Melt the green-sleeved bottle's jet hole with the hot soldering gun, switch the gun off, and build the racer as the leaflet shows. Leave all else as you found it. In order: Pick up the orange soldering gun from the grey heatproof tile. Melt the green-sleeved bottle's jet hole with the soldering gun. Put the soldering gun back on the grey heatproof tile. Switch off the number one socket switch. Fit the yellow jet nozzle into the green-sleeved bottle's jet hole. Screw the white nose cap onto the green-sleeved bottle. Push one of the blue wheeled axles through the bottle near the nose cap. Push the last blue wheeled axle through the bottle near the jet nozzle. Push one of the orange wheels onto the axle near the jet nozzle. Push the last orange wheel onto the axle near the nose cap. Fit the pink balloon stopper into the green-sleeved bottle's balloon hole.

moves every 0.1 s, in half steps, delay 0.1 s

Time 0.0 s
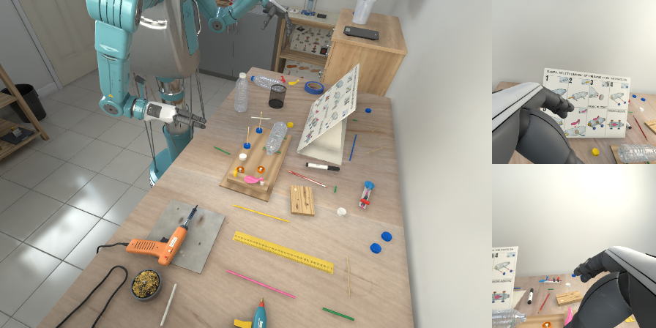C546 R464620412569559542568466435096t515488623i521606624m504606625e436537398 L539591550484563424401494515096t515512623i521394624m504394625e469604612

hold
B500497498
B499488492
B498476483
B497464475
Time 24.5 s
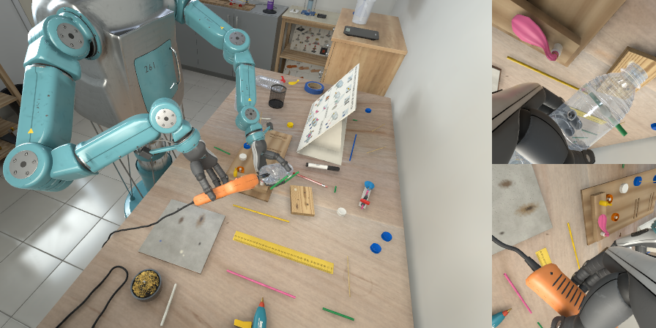C546 R490624343545553428536563569039t516520624i521573625m504574625e400601338 L540645381578502438534415541031t516477623i520431624m504430625e496586479

R492504500 Lt500486497
R493502502
hold
R500500500
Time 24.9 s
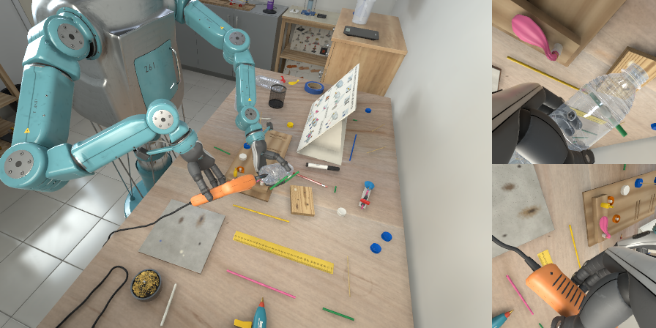C546 R489625344545553428536563569039t516520624i521573625m504574625e398601337 L540645381578502438534415541031t515477623i520431624m504430625e496586479

hold
Rt500521495m501492498
hold
hold
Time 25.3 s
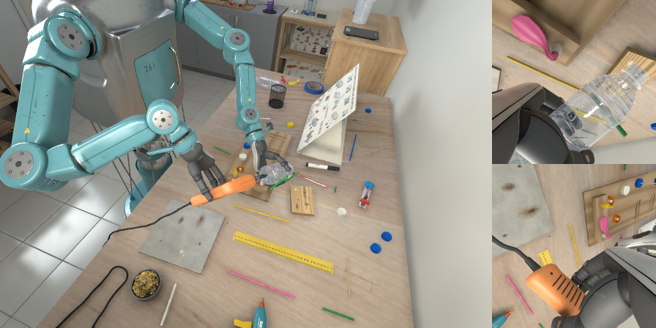C546 R489625343545553428536563569039t516520624i521573625m504574625e398601337 L540645381578502438534415541031t515477623i520431624m504430625e496586479

R501500501
R503502503
R503504506
hold
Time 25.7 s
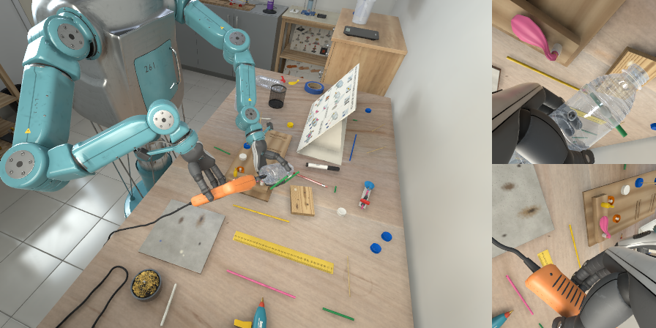C546 R489625344545553428536563569039t515520624i521573625m505574625e398601337 L540645381578502438534415541031t515477623i520431624m504430625e496586479

R502502504
hold
hold
hold
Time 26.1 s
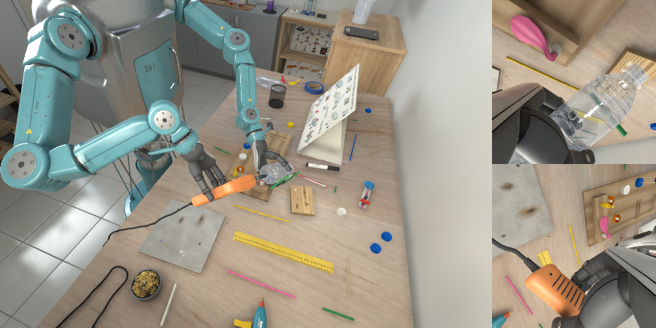C546 R489625344545553428536563569039t515519624i521573625m505574625e399601338 L540645381578502438534415541031t515477623i520431624m504430625e496586479

R500498500
R499498499
R500496497 L497498497
R500494497t502521495
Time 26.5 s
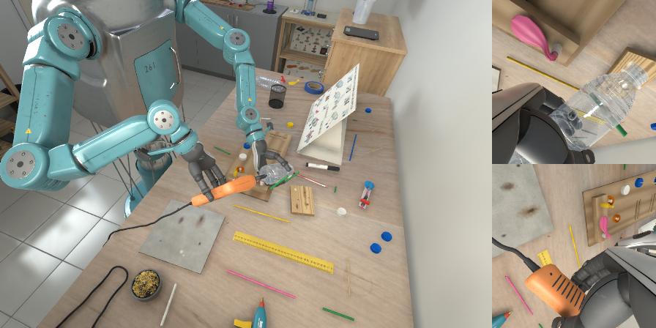C546 R489625344545553428536563569039t515519624i521573625m505574625e398601337 L540645381578502438534415541031t515477623i520431624m504430625e496586479

R503494500
R504496501
R506500503
R504502504
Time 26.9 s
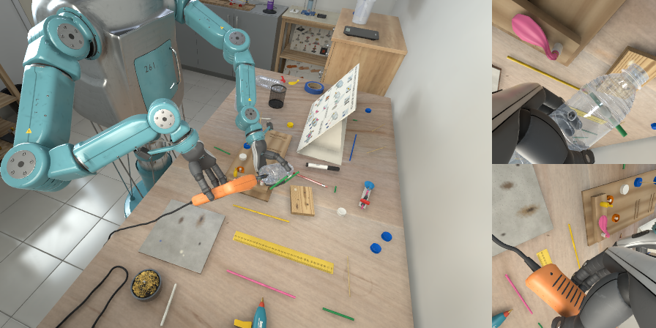C546 R490624344545553428536563569039t515519624i521573625m505574625e399601337 L540645381578502438534415541031t515477623i520431624m504430625e496586479

hold
hold
hold
hold
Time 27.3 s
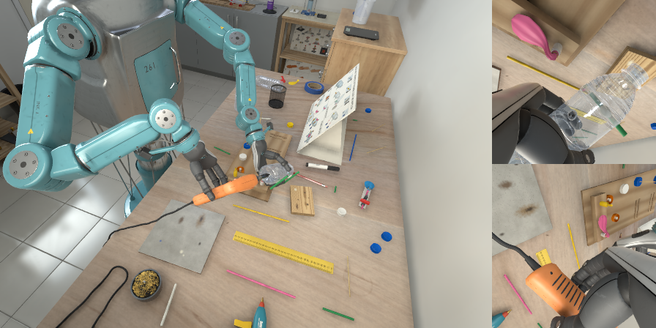C546 R490625344545553428536563569039t516519624i521573625m505574625e400602338 L540645381578502438534415541031t515477623i520431624m504430625e496586479

hold
hold
hold
hold
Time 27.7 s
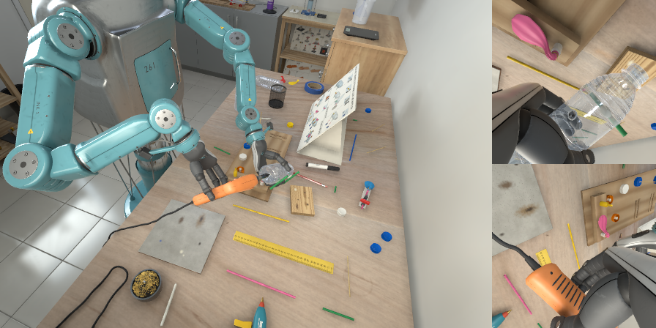C546 R490625344545553428536563569039t516519624i521573625m505574625e400602338 L540645381578502438534415541031t515477623i520431624m504430625e496586479

hold
hold
hold
hold
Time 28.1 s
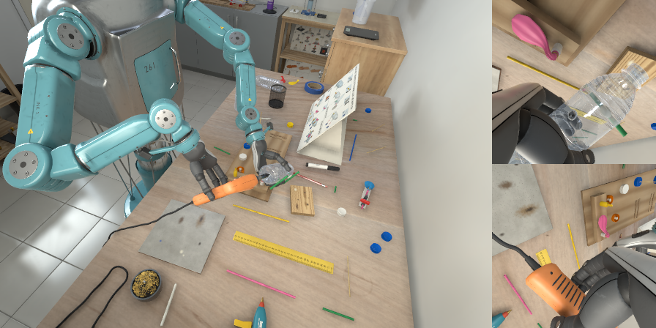C546 R490625344545553428536563569039t516519624i521573625m505574625e400602338 L540645381578502438534415541031t515477623i520431624m504430625e496586479

hold
hold
hold
Rt499521495
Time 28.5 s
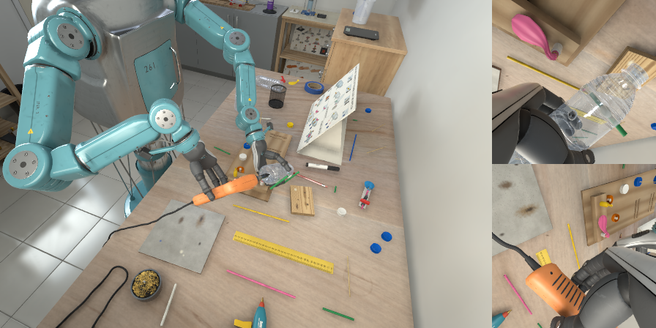C546 R490625344545553428536563569039t516519624i521573625m505574625e400602338 L540645381578502438534415541031t515477623i520431624m504430625e496586479

hold
hold
hold
L501498499e499508504
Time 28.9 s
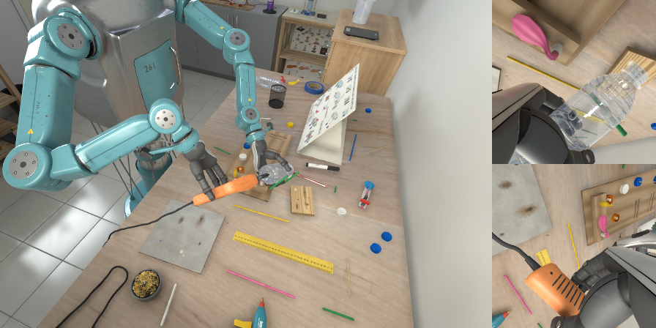C546 R490625344545553428536563569039t516519624i521573625m505574625e400602338 L540645381578502438534415541031t515477623i520431624m504430625e496586479

Le499510504
L501498499
L501496499
L500496497e499506501
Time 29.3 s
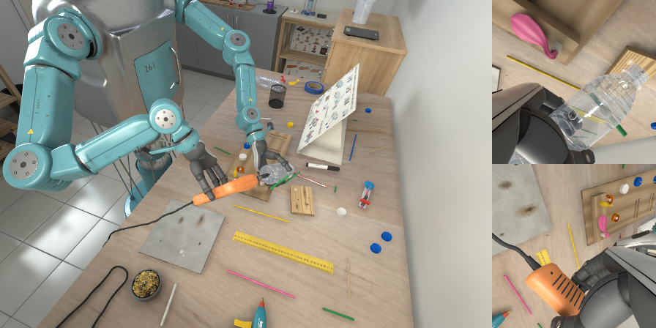C546 R490625344545553428537563569039t516519624i521573625m504574625e400602338 L540645380578502438534415541031t515477623i520431624m504430625e496587479

hold
Li501510498m500504498
hold
hold
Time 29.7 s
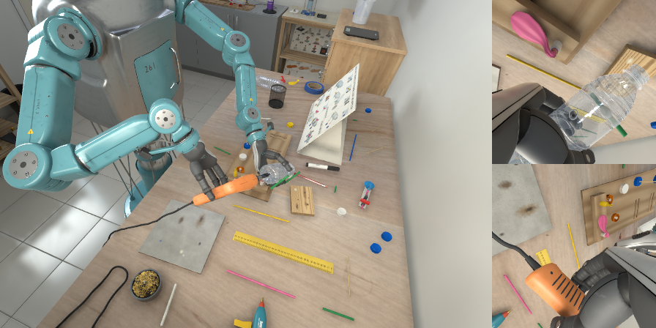C546 R490625344545553428537563569039t516519624i521573625m504573625e400602338 L540644380578502438534415541031t515477623i521431624m504431625e496588480

hold
hold
hold
hold
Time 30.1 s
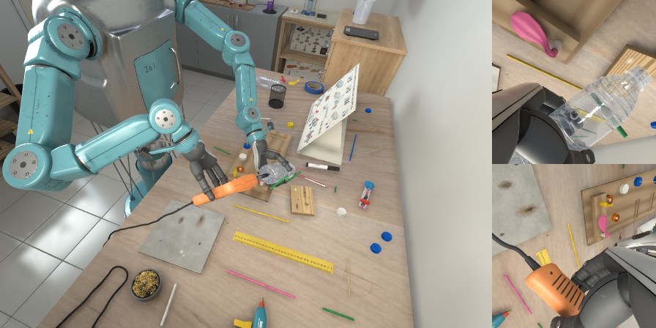C546 R490625344545553428536563569039t516519624i521573625m504573625e400602338 L540644380578502438534415541031t515477623i522431625m504430624e496588480

hold
hold
hold
hold
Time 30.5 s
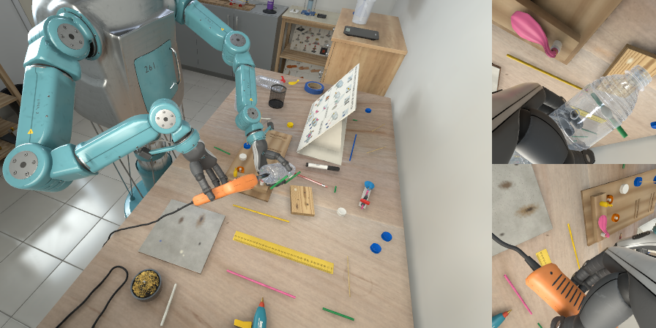C546 R490625344545553428536563569039t516519624i521573625m504573625e400602338 L540644380578502438534415541031t515477623i522431625m504430624e496588480

Rt498521495i500487497
hold
hold
Lt500483496i499514497m500508498
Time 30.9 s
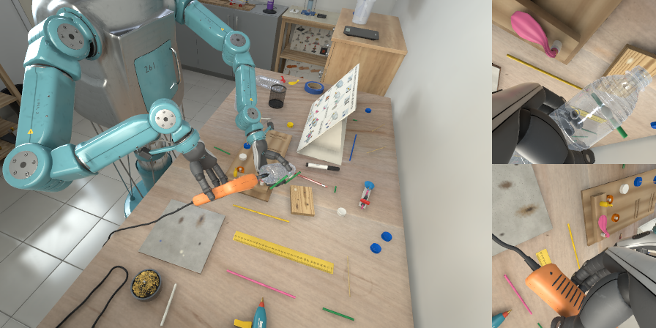C546 R490625344545553428536563569039t516519624i521573625m504573625e400602338 L540644380578502438534415541031t515477623i522431625m504430624e496588480

hold
hold
hold
hold
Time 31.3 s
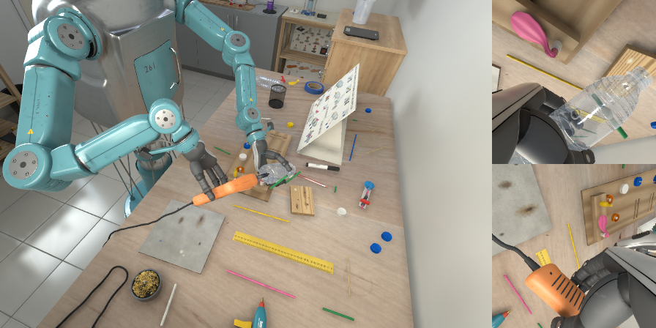C546 R490625344545553428537563569039t516519624i521572625m504573625e400602338 L540644380578502438534415541030t515477623i522432625m504431624e496588480

hold
hold
hold
hold
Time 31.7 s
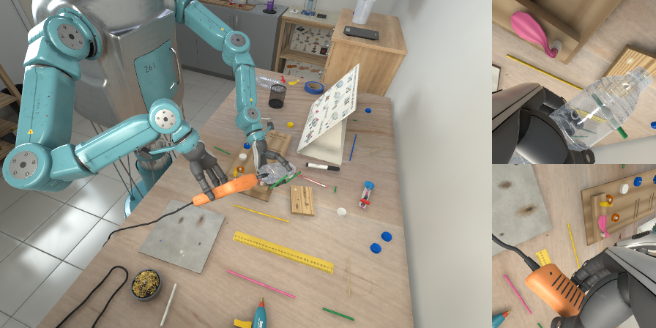C546 R490625344545553428537563569039t516519624i521572625m504573625e400602338 L540644380578502438534415541030t515477623i522432625m504432624e496588480

hold
hold
hold
hold
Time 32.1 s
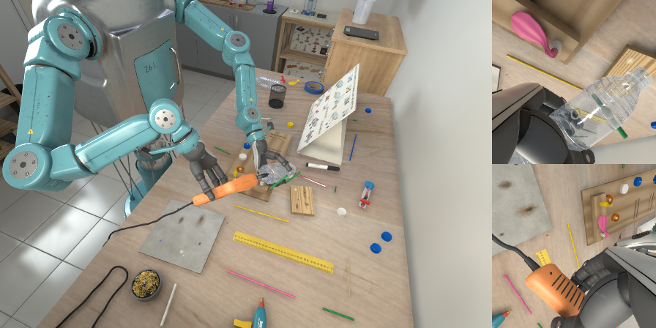C546 R490625344545553428537563569039t516519624i521572625m504573625e400602338 L540644380578502438534415541030t515477623i522432625m504432624e496588480

Lt501482496m500506498
hold
hold
hold
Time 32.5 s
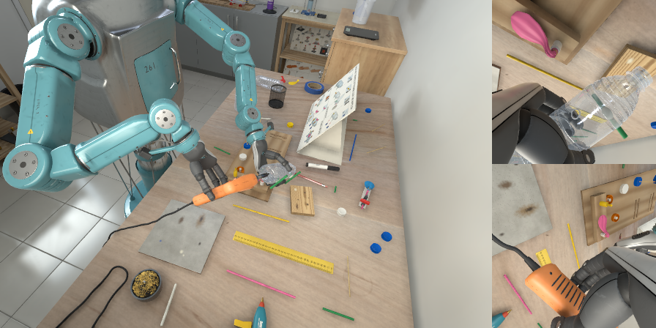C546 R490625344545553428537563569039t516519624i521572625m504573625e400602338 L540644380578502438534415541030t515477623i522432625m504432624e496588480

hold
hold
hold
hold
